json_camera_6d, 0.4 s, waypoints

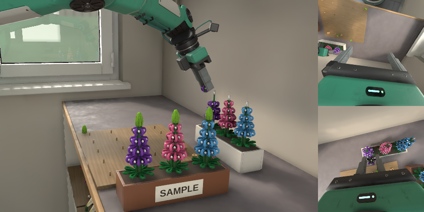R 142 -63 893, 45 81 36, 33 23 -92, 28. L -126 -342 1043, -2 97 25, -39 -24 89, 110. Base. Camera 358, 2 -97 -25
{"right": {"position": [0.142, -0.063, 0.893], "rotation": [0.827, -0.537, 0.167, 0.331, 0.225, -0.916], "gripper": 0.028}, "left": {"position": [-0.126, -0.342, 1.043], "rotation": [-0.920, 0.075, -0.385, -0.392, -0.237, 0.889], "gripper": 0.110}, "base": [0.000, 0.000, 0.000]}

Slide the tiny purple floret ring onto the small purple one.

{"right": {"position": [0.151, -0.083, 0.906], "rotation": [0.816, -0.544, 0.195, 0.364, 0.223, -0.904], "gripper": 0.000}, "left": {"position": [-0.127, -0.343, 1.043], "rotation": [-0.920, 0.076, -0.385, -0.392, -0.236, 0.889], "gripper": 0.110}, "base": [0.001, 0.000, 0.000]}
